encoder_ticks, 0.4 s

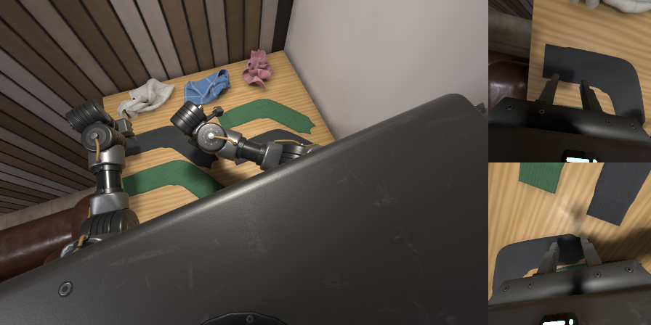R joints 23 -1 -50 88 24 -107 82, 474 -50 889, 11 -15 -98, -84 -54 -2, 42. L joints 24 -2 -10 80 24 -92 -19, 599 213 895, 20 -2 -98, -9 -100 0, 41. Torso joints 902. Base. Head -24 68. Camera 103 -23 1572, 34 -15 -93, -41 -91 0
2308,2042,1475,3049,2317,835,2983,42,2326,2022,1933,2953,2319,996,1836,41,902,0,0,2048,1776,2820

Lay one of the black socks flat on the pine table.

2311,1976,1472,2920,2328,903,3013,42,2377,1996,2021,2786,2273,1122,1808,41,902,0,0,2048,1776,2820
